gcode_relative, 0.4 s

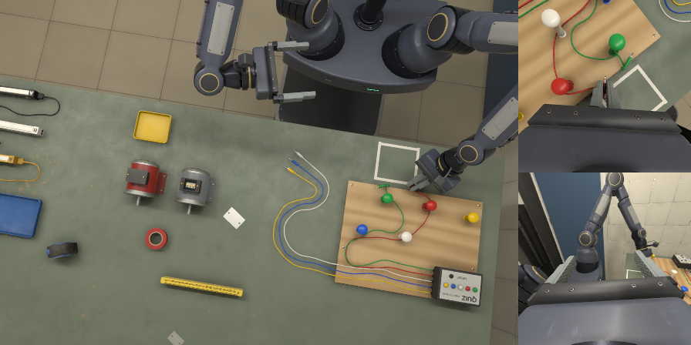R 290 -158 1151, -30 95 -7, 95 30 5, 110. L 449 214 871, 37 -32 -87, -65 -76 0, 6. Base. Camera 674 -182 2056, -14 -4 -99, -21 98 -1

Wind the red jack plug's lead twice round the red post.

T2 G91 G1 X77.9 Y26.8 Z-2.0 A-1.2 B-2.0 C-0.2 S0.3
